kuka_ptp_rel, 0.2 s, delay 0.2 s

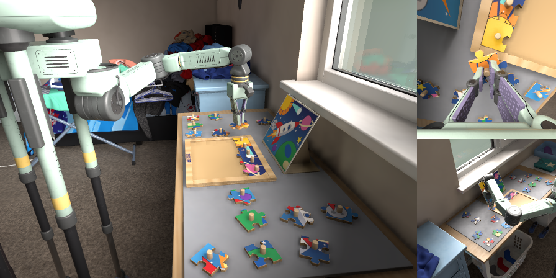R joints -72 97 81 104 81 97 41, 689 168 85, 1 1 -100, -96 -28 -1, 9. Torso joints 551. Base. Camera 472 -826 452, 9 91 -41, 99 -11 -3

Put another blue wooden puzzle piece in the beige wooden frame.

PTP_REL {A1 -0.88, A2 1.39, A3 0.26, A4 4.50, A5 -1.68, A6 -1.69, A7 -21.15}
GRIP(6.7)
